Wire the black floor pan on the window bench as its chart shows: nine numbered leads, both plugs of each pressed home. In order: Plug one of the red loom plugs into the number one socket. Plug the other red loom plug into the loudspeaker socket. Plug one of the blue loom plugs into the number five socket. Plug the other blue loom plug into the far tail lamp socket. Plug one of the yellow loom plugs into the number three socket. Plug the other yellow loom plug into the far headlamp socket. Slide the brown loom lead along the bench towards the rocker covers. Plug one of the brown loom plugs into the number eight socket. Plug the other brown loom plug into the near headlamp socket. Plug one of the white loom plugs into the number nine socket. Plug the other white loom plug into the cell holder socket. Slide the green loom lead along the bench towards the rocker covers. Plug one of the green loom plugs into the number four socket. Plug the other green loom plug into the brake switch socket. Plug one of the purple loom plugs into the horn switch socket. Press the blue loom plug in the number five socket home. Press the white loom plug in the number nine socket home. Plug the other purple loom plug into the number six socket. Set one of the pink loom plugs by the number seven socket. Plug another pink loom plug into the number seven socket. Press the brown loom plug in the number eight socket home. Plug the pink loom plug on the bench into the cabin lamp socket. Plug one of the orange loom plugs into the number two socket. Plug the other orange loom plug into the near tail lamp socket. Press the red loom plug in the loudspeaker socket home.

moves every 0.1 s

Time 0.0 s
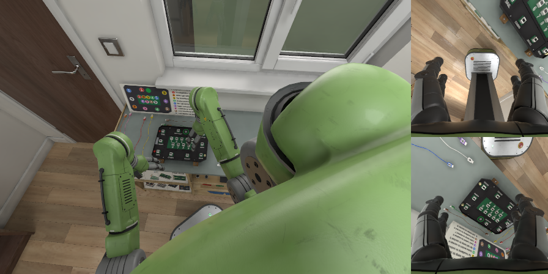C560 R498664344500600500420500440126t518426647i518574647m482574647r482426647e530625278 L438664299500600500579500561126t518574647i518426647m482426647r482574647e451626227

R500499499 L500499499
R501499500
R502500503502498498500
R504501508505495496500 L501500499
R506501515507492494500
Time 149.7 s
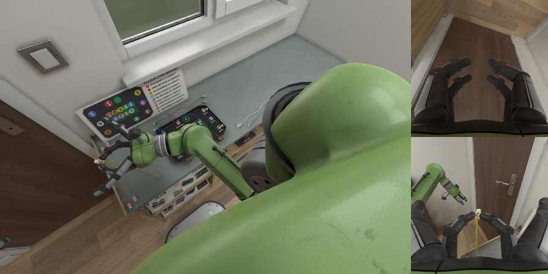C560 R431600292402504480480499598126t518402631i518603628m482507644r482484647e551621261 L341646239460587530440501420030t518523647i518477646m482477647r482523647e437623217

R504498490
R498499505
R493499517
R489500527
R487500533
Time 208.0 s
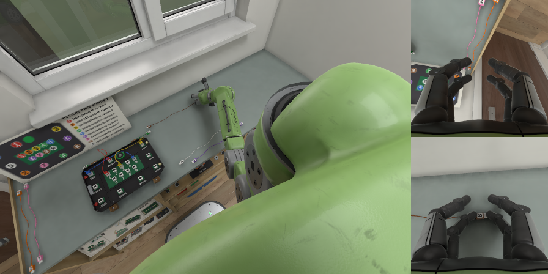C560 R489673415451564559580506560030t518477647i518523647m482521649r482487648e529632301 L342644239460587530440501420030t518523647i518477646m482477647r482523647e436622216

R523502514
R522502513
R521502513
R520502512
R516502509
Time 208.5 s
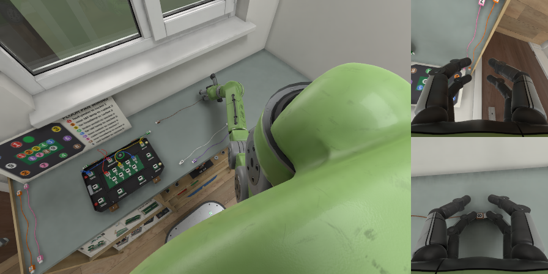C560 R500673422451564559580506560030t518477647i518523647m482520649r482487648e531630308 L342644239460587530440501420030t518523647i518477646m482477647r482523647e436622216

R511502506
hold
R502502500
hold
hold
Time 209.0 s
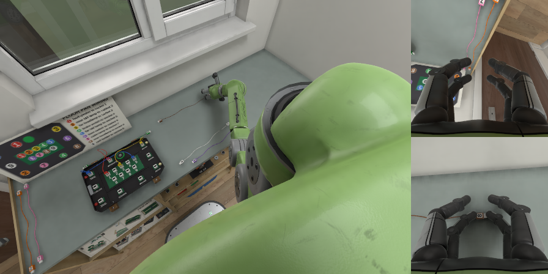C560 R502673423451564559580506560030t518477647i518523647m482520649r482487648e532630310 L342644239460587530440501420030t518523647i518477646m482477647r482523647e436622216

Rm500499500r500490500
Rr500492499
hold
Rm500501500r500491499
R500502499m500502500r500496500
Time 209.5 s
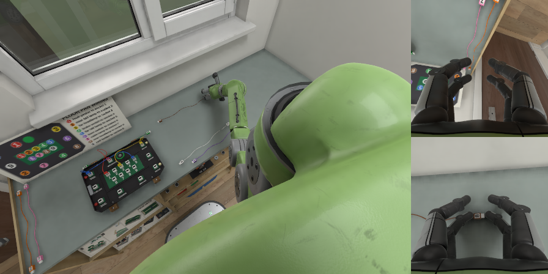C560 R502673423451564559580506560030t518477647i518523647m482519649r482477647e532630309 L342644239460587530440500420030t518523647i518477646m482477647r482523647e436622216

Rm500503501r500499501
Rm500504501
Rm500505502r500502501
Rm500506502
Rm500507502
Rm500508502r500501500
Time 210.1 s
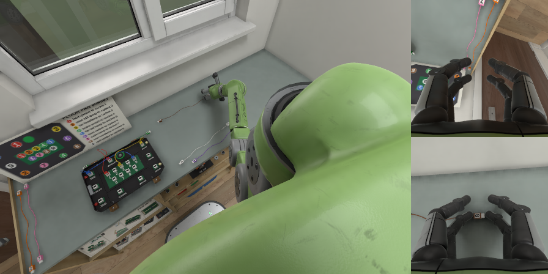C560 R502673424451564559580506560030t518477647i518523647m482520649r482478649e532630310 L342644239460587530440501420030t518523647i518477646m482477647r482523647e436622216

Rm500508502
Rt500488500i500511500m500504499r500506498
Rt500473501i500518502m500498497
Rt500476501i500518502
Rt500476499i500518500m500494496
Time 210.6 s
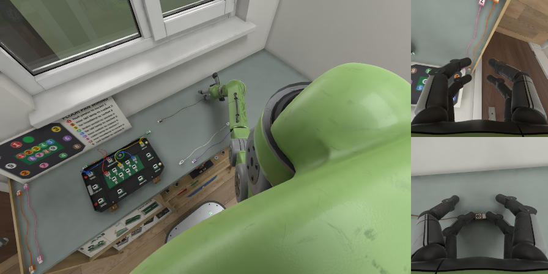C560 R502674424451565559580506560071t518453648i518540649m482519647r482482647e532630310 L342644239460587530440500420030t518523647i518477646m482477647r482523647e436622216

Rt500476496i500519499m500491496
Rt500475495i500519498m500489497r500503499
Rt500481495i500519497m500488498r500505498
Rt500486496i500519495m500491500r500507497
Rt500490497i500518495m500492501r500510497
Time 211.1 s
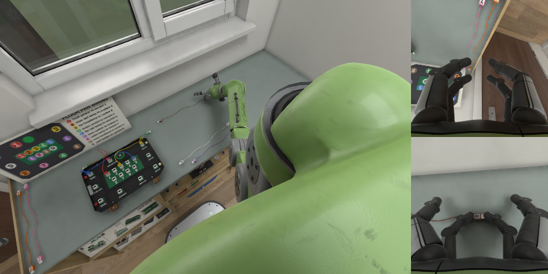C560 R502674423451565559580506560126t518423642i518567645m482515647r482481647e532630310 L342644239460587530440500420030t518523647i518477646m482477647r482523647e436622216

Rt500492498i500518494m500493501r500513496
Rt500492498i500515494m500494500r500515495
Rt500493497i500512495m500495498r500515495
hold
hold
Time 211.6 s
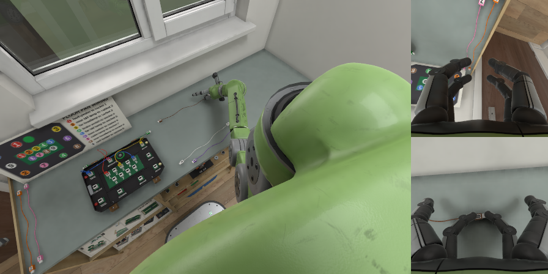C560 R502673424451565559580506560126t518412638i518586638m482518649r482487645e532630310 L342644239460587530440501420030t518523647i518477646m482477647r482523647e436622216

R501500499t500494497i500506497m500500497r500495502
R501496499i500506498m500502498r500492504
R499487498500499501500t500495498i500506498m500502498r500490504
R495476496501496501500t500495497i500505497m500500498r500491503
R488465491501491501500t500495497i500506496m500498500r500500499
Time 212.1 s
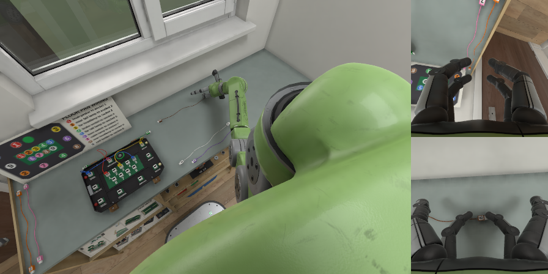C560 R500667422449564557578507563126t518405634i518594635m482519646r482477649e532629309 L342644239460587530440500420030t518523647i518477646m482477647r482523647e436622216

R481457486501487502500t500494496i500507495r500505498
R474456481502482502500t500495497i500505497m500498501
R468459477502477503500t500495496i500504497
R464468474502473503500i500504497r500502499
R461477472502471504500t500499499
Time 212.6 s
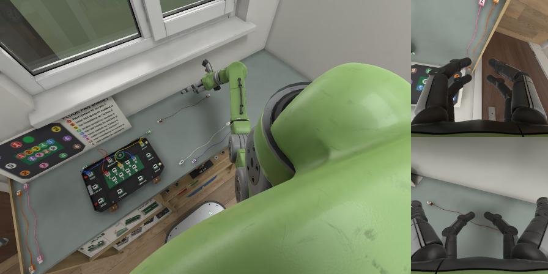C560 R484648410429560536550507586126t518397629i518602629m482516646r482483647e531624311 L342644239460587530440500420030t518523647i518477646m482477647r482523647e436622216

R460487471502471504500t500501500
R460493471502471504500
R460498471502471504500
R459503471501470504500t500502501
R459509471501470504500
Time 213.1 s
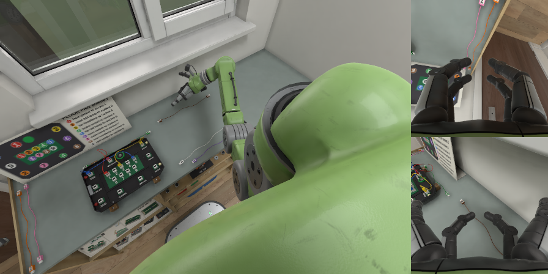C560 R463647394416555498501505600126t518399630i518603628m482516646r482483646e527620318 L342644239460587530440500420030t518523647i518477646m482477647r482523647e436622216

R460517471502471504500
R462525472502473504500t500501501
R466532475502476503500t500501501
R473534480501481502500
R481532485501486502500t500499499
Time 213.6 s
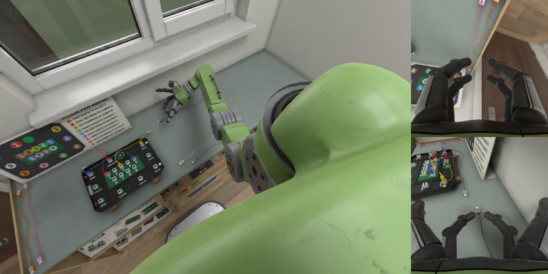C560 R446661381421550464460501591126t518401631i518603628m482516646r482483646e517616329 L342644239460587530440500420030t518523647i518477646m482477647r482523647e437622216

R489525491501492501500t500499500
R496516495501497500500
R500508498
Rt500499499
hold
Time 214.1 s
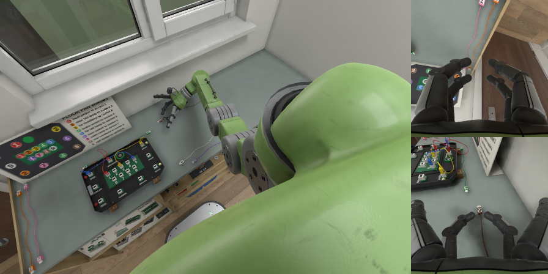C560 R444668379423550461455500589126t518399630i518603628m482516646r482483646e514615333 L342644239460587530440500420030t518523647i518477646m482477647r482523647e437622216

hold
Rt500499499
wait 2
R498502498
R495504497
R492508495500501500500
R490510494
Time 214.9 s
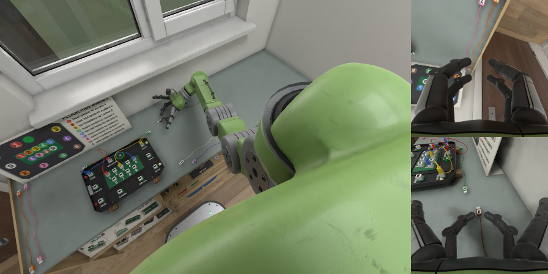C560 R442669379423550462456500590126t518398629i518603628m482516646r482483646e513615333 L342644239460587530440500420030t518523647i518477646m482477647r482523647e437622216

R492511494
R495508497501501501500
R498506498
R499503499
R500501499
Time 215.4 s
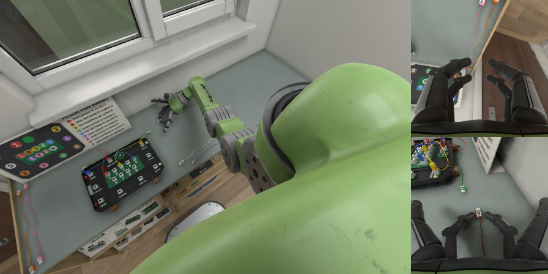C560 R439674377422550463457499590126t518398629i518603628m482516646r482483646e512616332 L342644239460587530440500420030t518523647i518477646m482477647r482523647e437622216

hold
Rr500501500
Rr500501501
Rm500490499r500510500
Rm500485495r500514496
Rm500485495
Rm500484492
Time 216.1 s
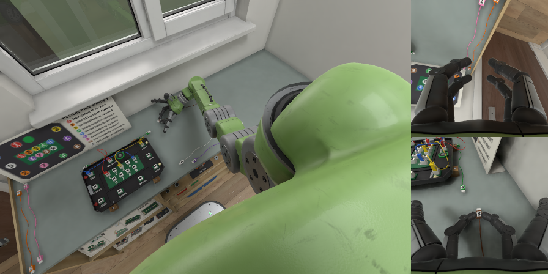C560 R439674377422550463457500590126t518398629i518603628m482510646r482487647e512616332 L342644239460587530440500420030t518523647i518477646m482477647r482523647e436622216

Rm500484492
hold
Rr500512495
Rm500487494
Rr500513495
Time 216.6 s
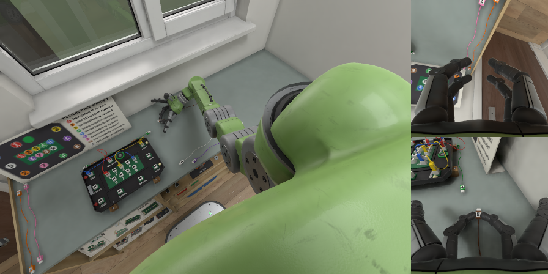C560 R439674377422550463457499590126t518398629i518603628m482508644r482486647e512616332 L342644239460587530440500420030t518523647i518477646m482477647r482523647e437622216

hold
hold
R501497499
R501492498
R500484495501498499500
R500477489504495498500
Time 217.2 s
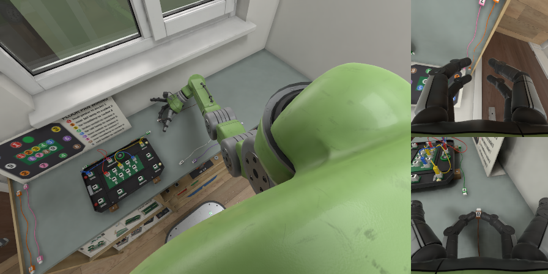C560 R439670376423551462455499589126t518398629i518603628m482508644r482486647e513617330 L342644239460587530440500420030t518523647i518477646m482477647r482523647e437622216

R500468479507491496500e500507481
R501463470510487495500e498507477
R500462462513483494500
R500464456516479493500
R499470453517478492500
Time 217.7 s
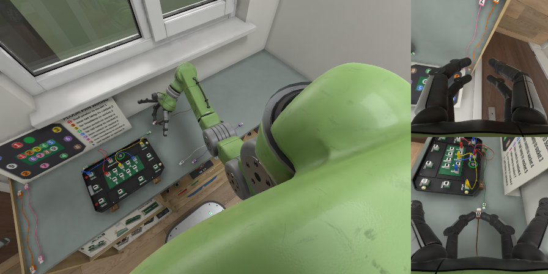C560 R440653358440568458433486572126t518398629i518603628m482508644r482486647e512620318 L342645239460587530440500420030t518523647i518477646m482477647r482523647e437622216

R498476454517478492500
R497484456517477492500
R496489457518477493500
R495494458519478494500
R495497459519478494500e495496473 Le500501500
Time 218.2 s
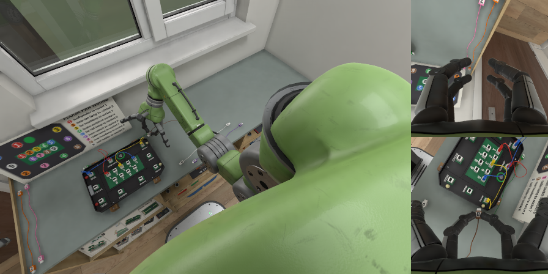C560 R439648337464587467410477536126t518398629i518603628m482508644r482486647e509619304 L342645239460587530440500420030t518523647i518477646m482477647r482523647e437622216

R494500461519479494500e496495473 Le499502500
R493501463519479495500
R491502464520479496500
R490502466520480496500
R489503468520481497500
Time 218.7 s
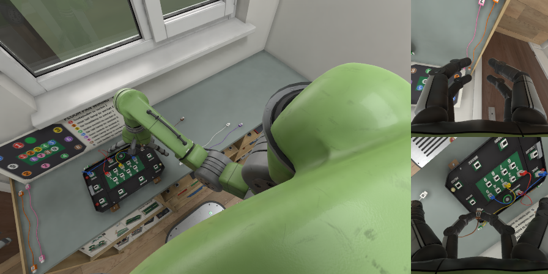C560 R434650319480598491402480492126t518398629i518603628m482508644r482486647e507622291 L342646239460587530440500420030t518523647i518477646m482477647r482523647e437624216

R488504470520481498500
R485504472521481499500
R483504474522481500500
R481503477522482501500
R481503480521483501500
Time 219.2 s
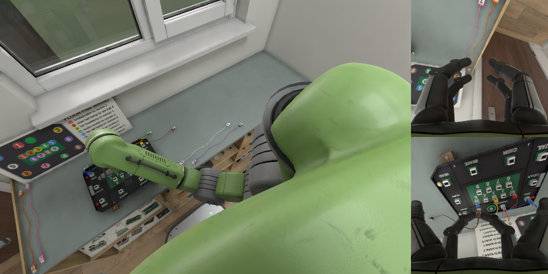C560 R426652307479595522411491455126t518398629i518603628m482508644r482486647e505630281 L342646239460587530440500420030t518523647i518477646m482477647r482523647e437624216

R482502484519486502500
R485502488515489502500
R490502492510492502500
R495502496506495501500
R499501498503498501500
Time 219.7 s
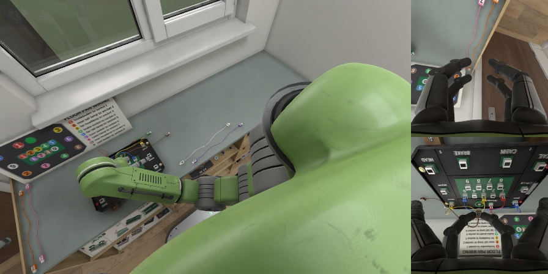C560 R419653302473589537420500440126t518398629i518603628m482508644r482486647e504634276 L342646239460587530440501420030t518523647i518477646m482477647r482523647e437624216

R500500499
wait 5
R502499500
hold
hold
hold
R501503500501500499500
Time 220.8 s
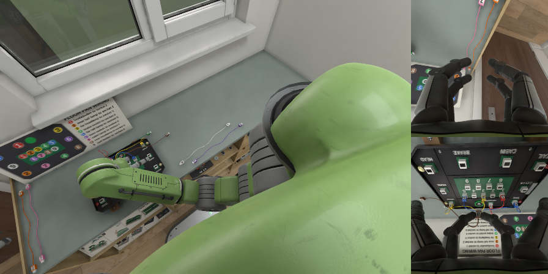C560 R419653302472588538420500441126t518398629i518603628m482508644r482486647e505634276 L342646239460587530440501420030t518523647i518477646m482477647r482523647e437624216

R501507500501500497500
R501512500501500496500
R501517500501500495500
R502521500
R502522500500499498500
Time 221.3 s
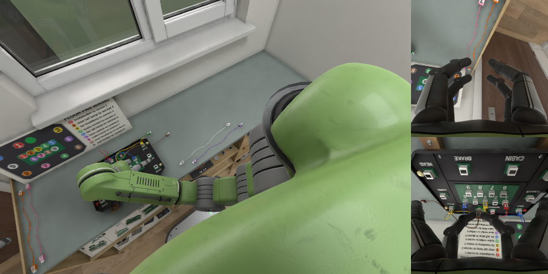C560 R419660303478589539420506441126t518398629i518603628m482508644r482486647e504635276 L342646239460587530440501420030t518523647i518477646m482477647r482523647e437624216

R502520500
R501517500
R501512500
R501507500
R501503500
